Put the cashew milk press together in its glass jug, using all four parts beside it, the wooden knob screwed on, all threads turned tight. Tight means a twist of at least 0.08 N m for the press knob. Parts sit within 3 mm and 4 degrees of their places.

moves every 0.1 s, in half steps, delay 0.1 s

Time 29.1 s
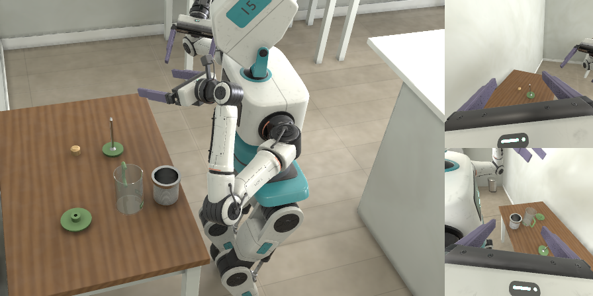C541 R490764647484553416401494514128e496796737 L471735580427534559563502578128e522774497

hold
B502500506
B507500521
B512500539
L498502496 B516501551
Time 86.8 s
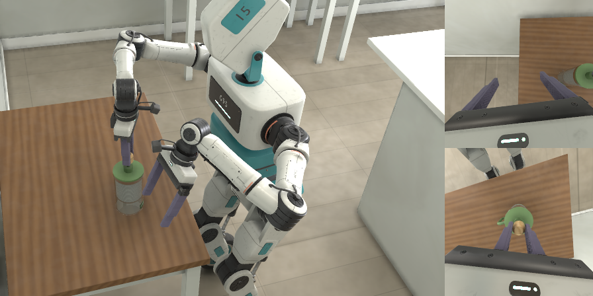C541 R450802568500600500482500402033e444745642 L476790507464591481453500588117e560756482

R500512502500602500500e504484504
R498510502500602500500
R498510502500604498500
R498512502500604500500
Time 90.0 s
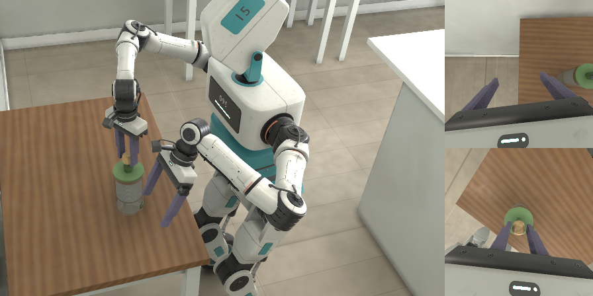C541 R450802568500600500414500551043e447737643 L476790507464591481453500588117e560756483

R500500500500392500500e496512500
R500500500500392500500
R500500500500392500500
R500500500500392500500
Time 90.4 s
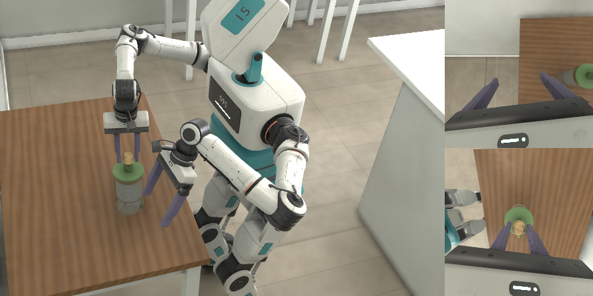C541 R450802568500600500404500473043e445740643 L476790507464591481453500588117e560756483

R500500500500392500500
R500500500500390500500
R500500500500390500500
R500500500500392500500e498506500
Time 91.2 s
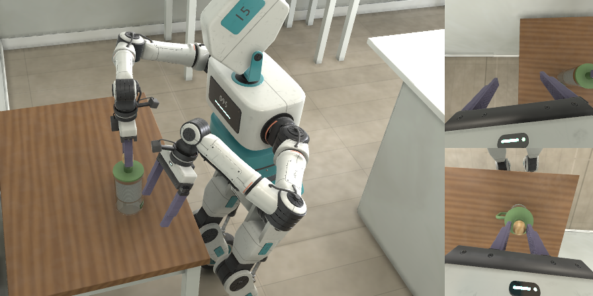C541 R450802568500600500534500406043e443746642 L476790507464591481453500588117e560756483

R500500500500392500500
R500500500500398500500
R500500500500436500500
hold
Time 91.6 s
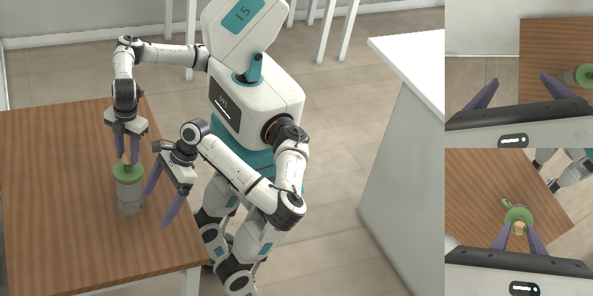C541 R450802568500600500589500455043e443749642 L476790507464591481453500588117e560756483

hold
R500500500500500500460
R500500500500500500460
R500500500500500500460
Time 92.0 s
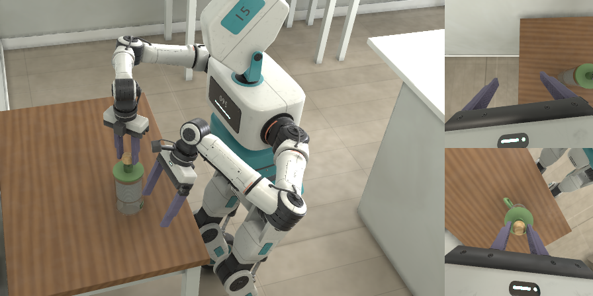C541 R450802568500600500591500459039e443750641 L476790507464591481453500588117e560756483

R500500500500500500467
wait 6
R500506500500516500500
R500510500500538500500
R500510500500566500500
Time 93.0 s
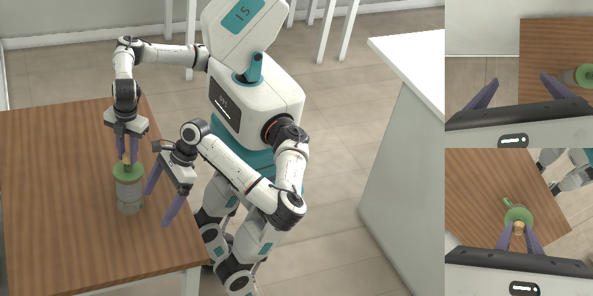C541 R450802568500600500589500454033e443749641 L476790507464591481453500588117e560756483

R498510500500590500500e502488502
R498510502500602500500
R498510502500606500500
R498510502500606500500
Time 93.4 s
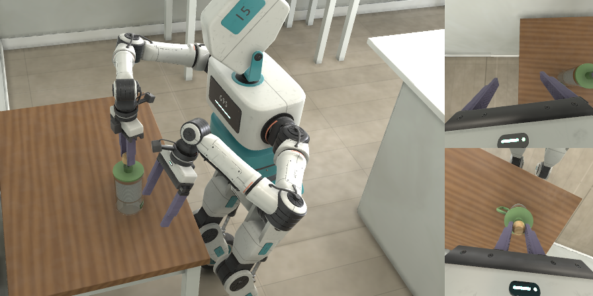C541 R450802568500600500547500412033e443747642 L476790507464591481453500588117e560756483

R498510502500606498500
R498512502500606500500
R500512502502606500500
R500512502502606500500e504486502
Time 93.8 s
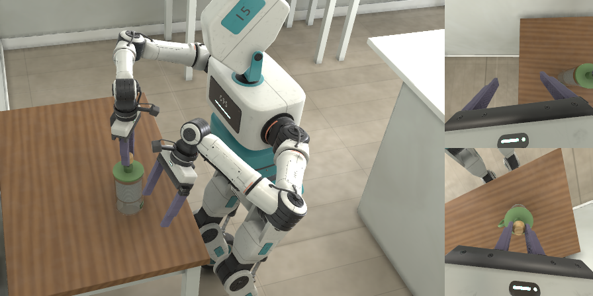C541 R450802568500600499470499405033e444745642 L476790507464591481453500588117e560756482

R498512502500606498500e504484504
R498512502500606498500
R500512502500606500500
R500512502502604500500
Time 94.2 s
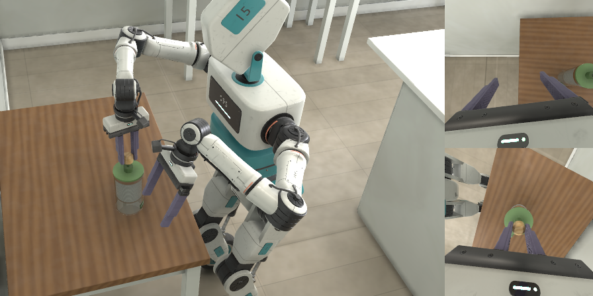C541 R450802568500600499411500454033e445741643 L476790507464591481453500588117e560756483

R500512502502604498500
R500512502500606498500
R500512502500606500500
R500512502502606498500
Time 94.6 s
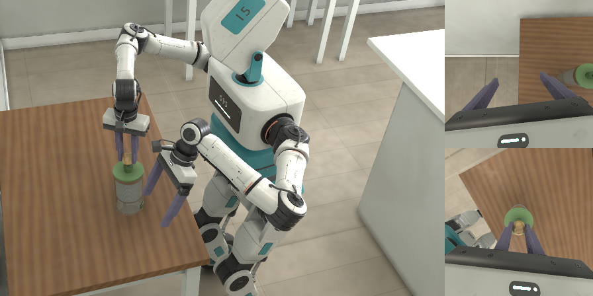C541 R450802568500600499405500530033e446739643 L476790507464591481453500588117e560756483

R500512502502606498500e508480500
R500512502500604498500
R502512502500604498500
R502512502502606498500
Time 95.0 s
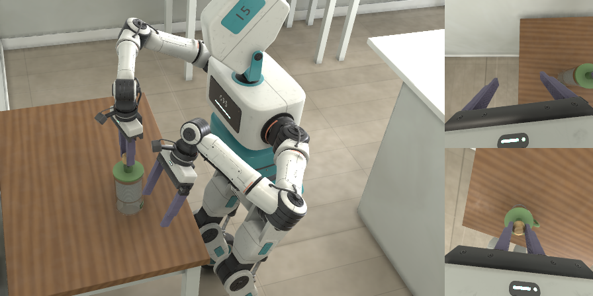C541 R450802568500600499454500589033e447734643 L476790507464591481453500588117e560756482

R500512502502602498500
R500516502500578498500
R500520500500554500500
R502522502502542498500
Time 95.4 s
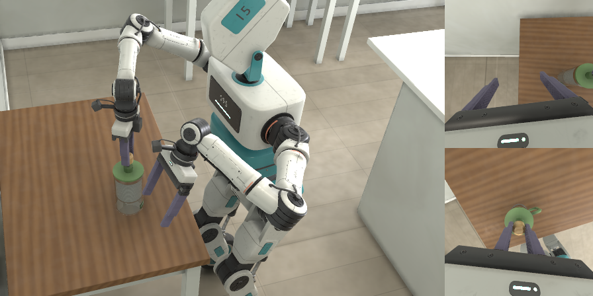C541 R450802568500600499522501598033e449731643 L476790507464591481453500588117e560756482

R502522502502540498500
R500520502502540498500
R500520502502538498500
R500520500502524498500
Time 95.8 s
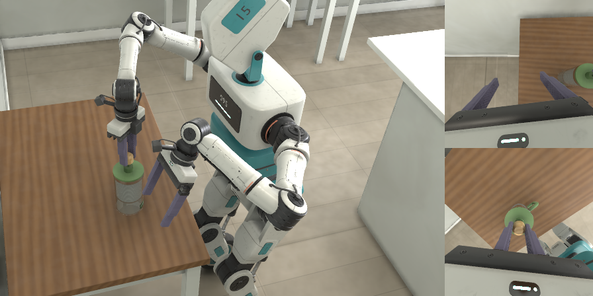C541 R450802568500600499550501587033e450729643 L476790507464591481453500588117e560756482

hold
R500520502
R500520502500502500500
hold
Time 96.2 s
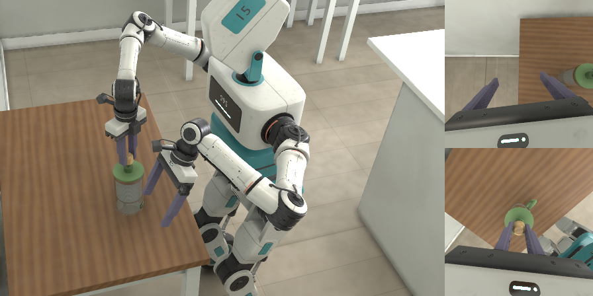C541 R450802568500600500558500581033e451729643 L477790507464591481453500588117e560756482

hold
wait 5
R500512502
R500504502502500498510
hold
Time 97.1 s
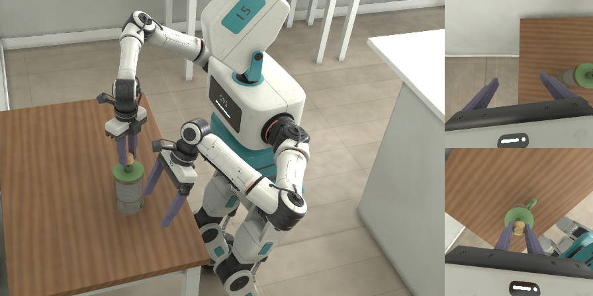C541 R450802568500600499559501581033e451728643 L476790507464591481453500588117e560756482

hold
hold
hold
hold
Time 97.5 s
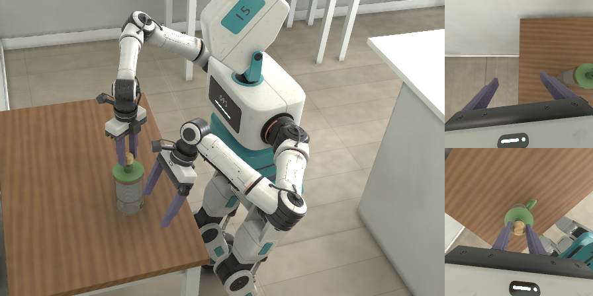C541 R450803568500600500559500581043e451729643 L476790507464591481453500588117e560756482

R500496500500500500537
R500478500
R500458500
R500446506500500502500
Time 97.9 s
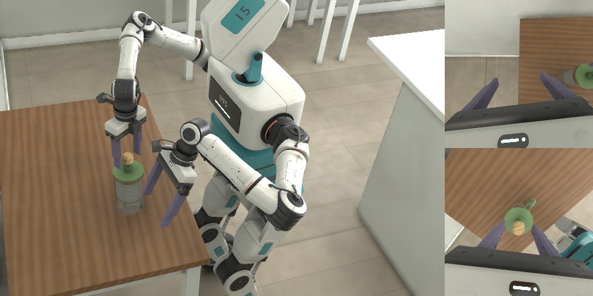C541 R450801568500600500559500581080e451728643 L476790507464591481453500588117e560756482

R499444520498498504500
R496452548491494510500e506466568
R492462574487492515500
R491472590485490521500
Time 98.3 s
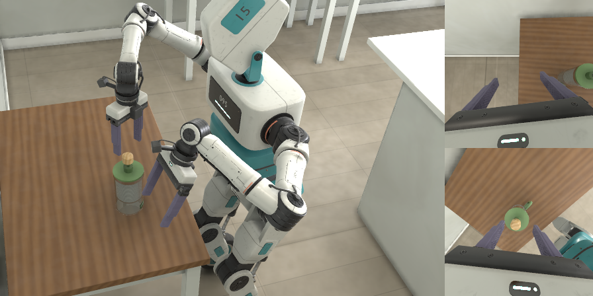C541 R449790573496600497557505582080e453722650 L476790507464591481453500588117e560756482

R491480590483488523500
R491488588483488521500
R492494586485488519500
R494498568491492514500
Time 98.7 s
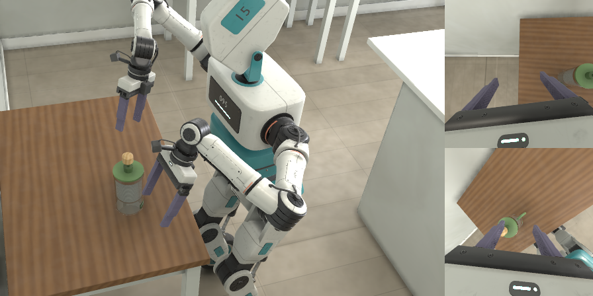C541 R447785592481597483548525584080e454720679 L476790507464591481453500588117e560756483

R498500546496496508500
R499500522
R500502508
hold
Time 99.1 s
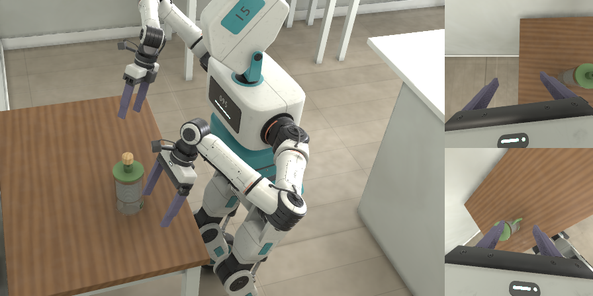C541 R447784603474594476542533585080e456725694 L476790507464591481453500588117e560756482

hold
hold
hold
hold
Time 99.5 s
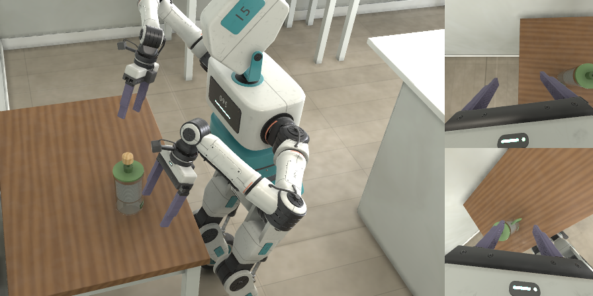C541 R447784603474594477542532585080e456725694 L476790507464591481453500588117e560756483

hold
hold
hold
hold
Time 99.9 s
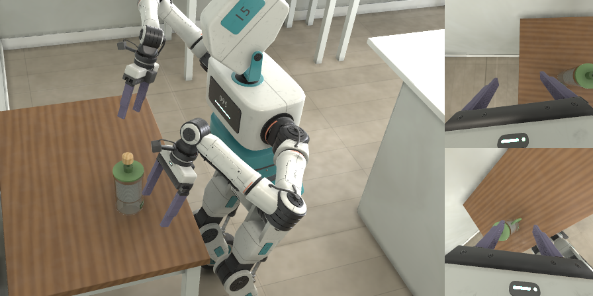C541 R447784603474594477542532585080e456725694 L476790507464591481453500588117e560756483

done
